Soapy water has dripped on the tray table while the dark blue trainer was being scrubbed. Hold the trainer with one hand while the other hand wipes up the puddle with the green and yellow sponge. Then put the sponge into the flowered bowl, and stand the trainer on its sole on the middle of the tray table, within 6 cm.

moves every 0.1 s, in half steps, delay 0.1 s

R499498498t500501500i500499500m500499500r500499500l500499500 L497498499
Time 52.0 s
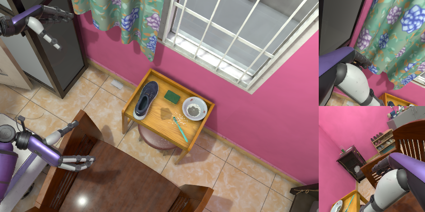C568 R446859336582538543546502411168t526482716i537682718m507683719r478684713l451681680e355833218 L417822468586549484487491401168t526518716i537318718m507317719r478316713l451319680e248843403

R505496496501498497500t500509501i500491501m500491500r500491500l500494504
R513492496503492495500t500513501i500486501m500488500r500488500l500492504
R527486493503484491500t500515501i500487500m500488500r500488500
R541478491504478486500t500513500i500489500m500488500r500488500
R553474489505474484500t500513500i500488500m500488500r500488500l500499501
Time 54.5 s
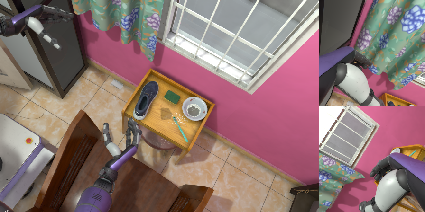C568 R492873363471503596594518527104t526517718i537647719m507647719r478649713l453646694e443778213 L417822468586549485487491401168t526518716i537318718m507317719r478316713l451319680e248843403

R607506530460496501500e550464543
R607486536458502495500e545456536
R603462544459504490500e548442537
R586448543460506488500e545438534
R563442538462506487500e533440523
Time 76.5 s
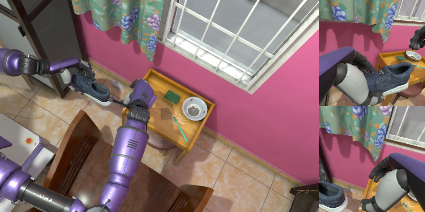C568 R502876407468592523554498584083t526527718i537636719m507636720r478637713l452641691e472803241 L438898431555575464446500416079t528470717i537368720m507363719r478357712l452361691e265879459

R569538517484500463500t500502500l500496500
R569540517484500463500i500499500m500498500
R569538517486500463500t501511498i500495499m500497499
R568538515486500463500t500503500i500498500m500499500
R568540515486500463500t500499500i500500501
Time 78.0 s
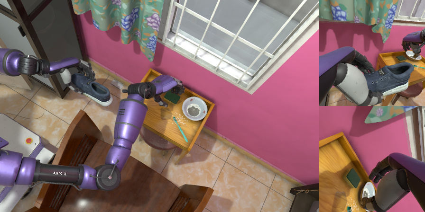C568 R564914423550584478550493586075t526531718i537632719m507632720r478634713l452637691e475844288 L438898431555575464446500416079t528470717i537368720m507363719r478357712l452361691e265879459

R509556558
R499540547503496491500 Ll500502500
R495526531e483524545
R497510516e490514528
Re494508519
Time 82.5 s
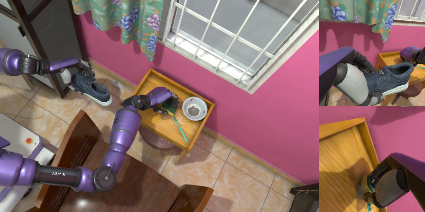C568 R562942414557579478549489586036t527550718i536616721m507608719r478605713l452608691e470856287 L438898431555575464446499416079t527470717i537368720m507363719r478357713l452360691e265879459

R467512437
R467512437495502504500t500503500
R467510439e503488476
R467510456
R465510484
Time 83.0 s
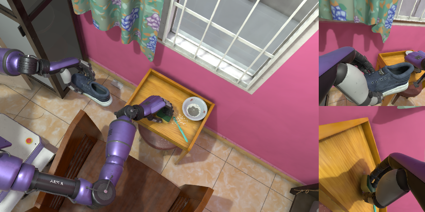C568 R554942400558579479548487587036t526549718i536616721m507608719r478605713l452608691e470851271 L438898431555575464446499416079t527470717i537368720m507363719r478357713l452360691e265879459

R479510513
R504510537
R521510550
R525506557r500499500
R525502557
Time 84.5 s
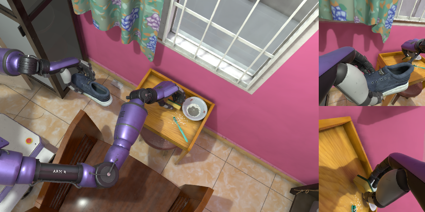C568 R572926418556580476550492586030t526553718i536610719m507608719r478604713l452608691e472851292 L438898431555575464446500416079t527470717i537368720m507363719r478357713l452360691e265879459

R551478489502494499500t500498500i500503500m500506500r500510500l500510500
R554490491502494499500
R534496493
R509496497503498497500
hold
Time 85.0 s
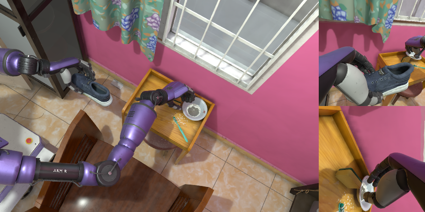C568 R583923417555581478547492588036t526551718i536613719m507613719r478613713l452617691e474846293 L438898431555575464446500416079t527470717i537368720m507363719r478357713l452360691e265879459

hold
hold
R487496504501498502500t500498500i500502500m500501500r500502500l500502500
R475494513501496502500t500489500i500510500m500510500r500511500l500510500
R466494518499494503500t500487500i500513500m500512500r500513500l500513500
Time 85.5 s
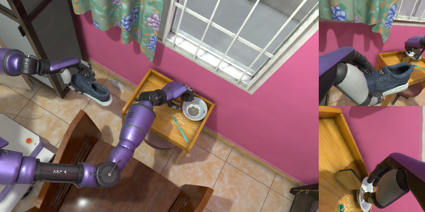C568 R581922418556580480545491589038t526550718i536614719m507614719r478615713l452619691e474847292 L438898431555575464446499416079t527470717i537368720m507363719r478357713l452360691e265879459

R464498518499494504500
R464500518500494506500l500504500
R468504517500494506500m500501500
R473516515
R480528511501496502500
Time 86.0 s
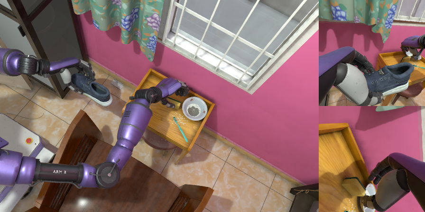C568 R572923423554582483540492591062t526538718i536626719m507626719r478627713l452631691e474847291 L438898431555575464446500416079t527470717i537368720m507363719r478357713l452360691e265879459

R489538504501498502500
R496538499
R497538499 Lt500472495i499514497r499503500l500503501
R497536499t500504500i500496500m500496500r500495500l500496500
R497534497t500505500i500495500m500495500l500495500
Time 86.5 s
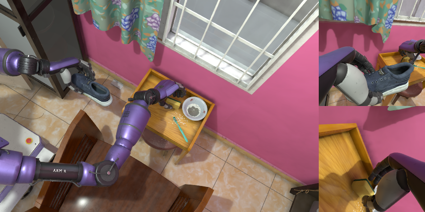C568 R570934425553583483540493592062t526538718i536626719m507626719r478627713l452631691e472851293 L438898431555575464446500416078t527470717i536368719m507363719r478357713l452360691e265879459

R497526497t500505500i500495500r500495500l500495500 Ll501501500
R499514498t500504500i500495500m500496500r500496500l500495500
Rt500502500i500498500m500499500
Rt501510498i500494499m500497499
Rt500506500i500495500m500494500r500495500l500495500
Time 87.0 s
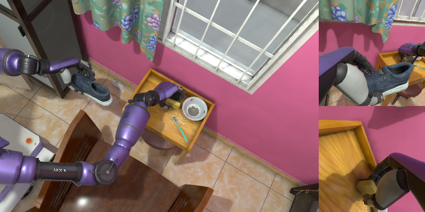C568 R570939425554583483540493592048t526544718i536619719m507620719r478619713l451623691e471854295 L438898431555575464446500416078t527470717i536368719m507363719r477357713l452360691e265879459

Rt500510500i500489500m500489500r500488500l500488500
Rt499507501i500490501m500489501r500488500l500488500
Rt500509500i500489500m500489500r500489500l501493500
Rt500503500i500494500m500495500l501495500
Ri500496499m500498499r500495500l500495500
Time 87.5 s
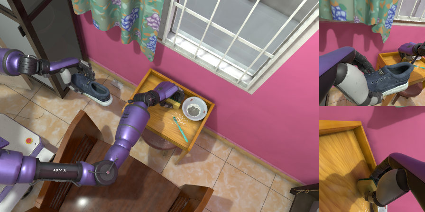C568 R570939425554583483540493592024t527555718i536606720m507606720r478605713l452610691e471854294 L438898431555575464446500416078t527470717i536368719m507363719r477357713l452360691e265879459

Rt501514496i500491497m500496498r500494500l500493500
Rt502525492i500486495m501493497l500495500
Rt502530490i499484495m501491497
hold
Rt501521493m500494498
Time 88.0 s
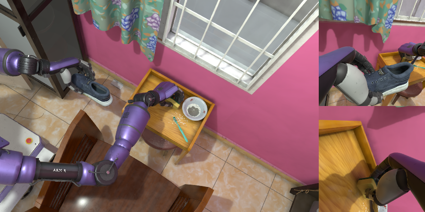C568 R570939425554583483539493592009t528566715i537600719m507602718r478599713l452602691e471854294 L438898431555575464446500416078t527470717i536368719m507363719r477357713l452360691e265879459

Rt501519494l500499500
Rt501517495r500499499
Rt501514495i500488496r500498499l500498500
Rt500512497i500489497m500496499
Rt500509497i500491497
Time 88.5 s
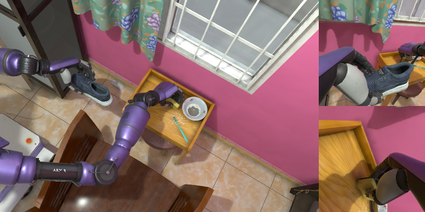C568 R570939425554583483539493592008t528567715i537600719m507601718r478597713l452601691e471854294 L438898431555575464446500416078t527470717i536368719m507363719r477357713l452360691e265879459

R499496498t500508498i499491498l500499500 Lt499472495l499501500
Rt500507498i499493498m500497499r500498500l500499500
Rt500505499i499494499
Rt499504499i500495498l500499500
Rt499503500i500495499m500498500
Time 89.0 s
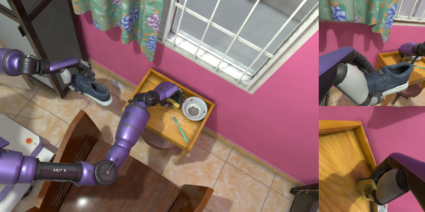C568 R570939425554583483540493592012t528562717i537601720m507601719r478596713l452599691e471854294 L438898431555575464446500416078t527470717i536368719m507363719r477357713l451360691e265879459

R497498497t499503499i500496499r500499500
R488498489t499503499
R477500476r500498500l500499500e501500496
R467502464
R460502456498498501500t500505499
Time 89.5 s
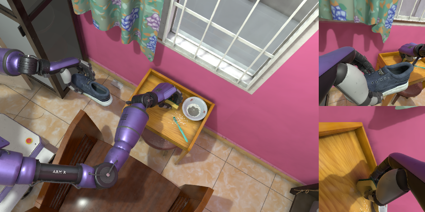C568 R567938422554582484539492592017t527558718i537601720m507602720r478595713l452598691e471853291 L438898431555575464446499416078t527470717i536368719m507363719r477357713l451360691e265879459

R460502450i500497499
R465502444t500505499
R467504444
R469504443t499505499
R470504440
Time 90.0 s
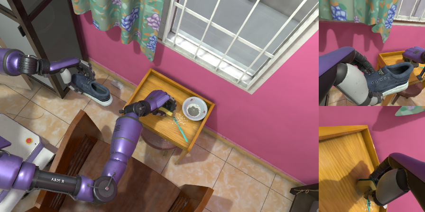C568 R557938409555582485538491592018t527557718i537601720m507601719r478595713l452598691e471849274 L438898431555575464446499416078t527470717i536368719m507363719r477357713l451360691e265879459

R470504440
R470502442
R475502451
R496502487
R519502525
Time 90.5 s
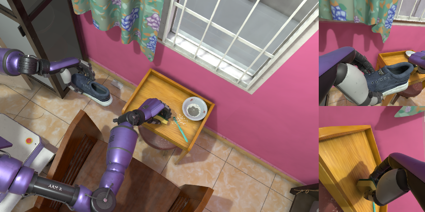C568 R551938396555582485538491592019t527556719i537601720m507601719r478595713l452598691e471842261 L438898431555575464446500416078t527470717i536368719m507363719r477357713l451360691e265879459

R529498549e504540581
R530488551e503534579
R529470543e504522564
R530458532
R535448518
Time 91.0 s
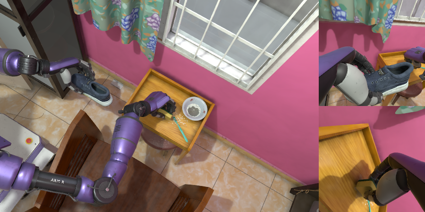C568 R558936407553583481539495592018t526556719i537600720m507601719r478595713l452598691e472847273 L438898431555575464446500416078t527470717i536368719m507363719r477357713l451360691e265879459

R539448504
R542450494
R544452492
R547462495504500499500
R553472501
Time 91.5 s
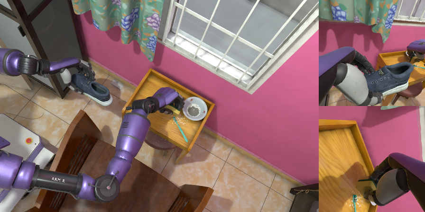C568 R569924408553583483539494592018t526556719i537600720m507601719r478595713l452598691e475842276 L438898431555575464446500416078t527470717i536368719m507363719r477357713l451360691e265879459

R558486504
R559492508
R558496508
R560494510
R560496510
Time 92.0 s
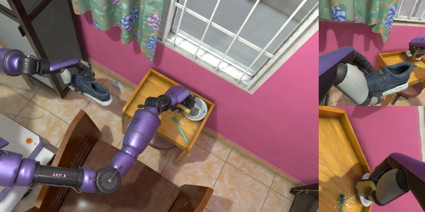C568 R585922411552584482539495592018t526556719i537600720m507601719r478595713l452598691e476842284 L438898431556575464446500416078t527470717i536368719m507363719r477357713l451360691e265880459

R560496510
R558496508
R558494508
R549494507
R536496507
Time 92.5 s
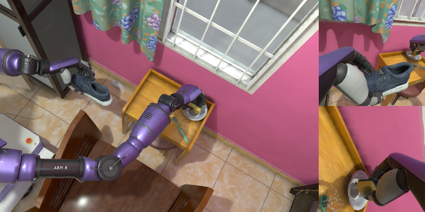C568 R602922413551584482539495592018t526556719i537600720m507601719r478595713l452598691e476842299 L438898431556575464446500416078t527470717i536368719m507363719r477357713l451360691e265880459

R520496502
hold
hold
hold
Lt498472495i501513498r501503500l500502500
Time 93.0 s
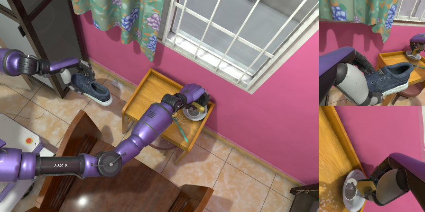C568 R606921414553583483539493592018t526556719i537600720m507601719r478595713l452598691e476842304 L438898431555575464446500416078t527470717i536368719m507363719r477357713l451360691e265879459

hold
R497498499
R497510499
R497526497
R497540497e488514548
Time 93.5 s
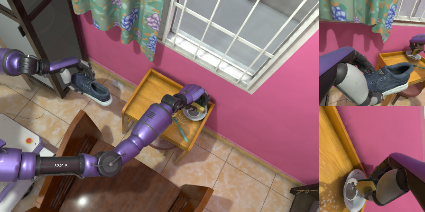C568 R606923414554583483539493592018t526556719i537600720m507601719r478595713l452598691e476842304 L438898431555575464446500416078t526470717i537368719m507363719r478356713l452360691e265879459

R497542497
R497534499
R495526497
R497514497
hold
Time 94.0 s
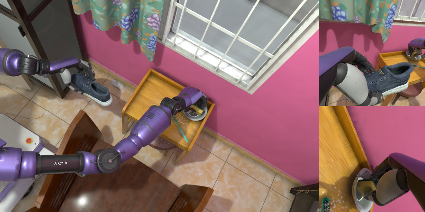C568 R606933414554583483539493592018t526556719i537600720m507601719r478595713l452598691e474845307 L438898431555575464446500416078t526470717i537368719m507363719r478356713l452360691e265879459

R495496497
hold
hold
Lt500472495m500510497l500503500
Rt500504499i500498500m501500500r500501500l500502500
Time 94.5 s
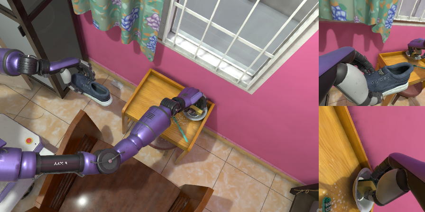C568 R606934414554583483539493592018t526556719i537600720m507601719r478595713l452598691e474846307 L438898431555575464446500416078t526470717i537368719m507363719r478356713l452360691e265879459

Rt500499499i500505500m500506500r500509500l499510501
Rt500493499i500513499m500513500r500516500l498517501
Rt500491499i499516499m500514499r501512499l498519500 Ll500504501
Rt500492499i499513499m500510499r500514499l501511499
Rt500496500i500505500m500504500r500510500l502508499
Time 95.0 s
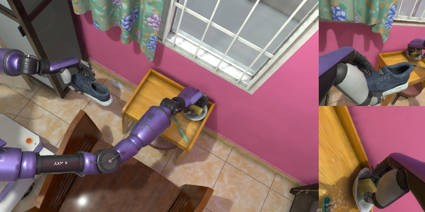C568 R606934414554583484539493592044t526547717i536617719m507617719r478611712l450618691e474846307 L438898431555575464446500416078t527470717i537368719m507363719r478357713l451361691e265879459

Ll501501500
hold
hold
hold
R497482497
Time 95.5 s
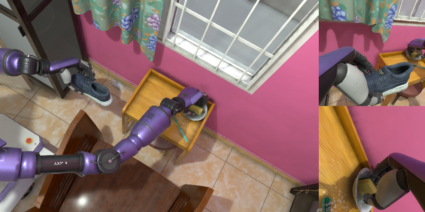C568 R606934414554583483539493592046t526546718i537618719m507618719r478619713l452622691e474846307 L438898431555575464446500416078t527470717i537368719m507363719r478357713l452360691e265879459

R495464497
R495436497
R492420496501500502500
R477410495503502508500
R457408491507502515500t500497500i500503500m500504500r500504500l500503500
